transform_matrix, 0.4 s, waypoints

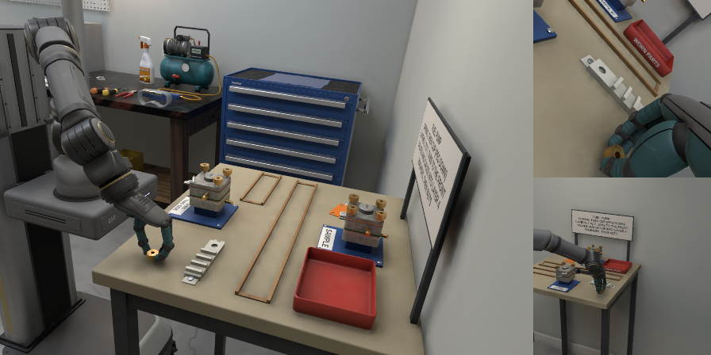R 442 -272 17, 0 0 -100, 100 1 0, 12, tips 13 27 104, 18 50 105, 3 52 105. Base. Camera 760 -772 420, -22 89 -39, 96 28 9
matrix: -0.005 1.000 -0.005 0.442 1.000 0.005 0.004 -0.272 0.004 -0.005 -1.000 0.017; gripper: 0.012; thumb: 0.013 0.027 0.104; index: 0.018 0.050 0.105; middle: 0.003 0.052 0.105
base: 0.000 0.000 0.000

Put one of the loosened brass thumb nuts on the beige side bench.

matrix: -0.006 1.000 -0.004 0.442 1.000 0.006 0.001 -0.271 0.001 -0.004 -1.000 0.014; gripper: 0.000; thumb: 0.013 0.030 0.104; index: 0.018 0.048 0.105; middle: 0.003 0.051 0.105
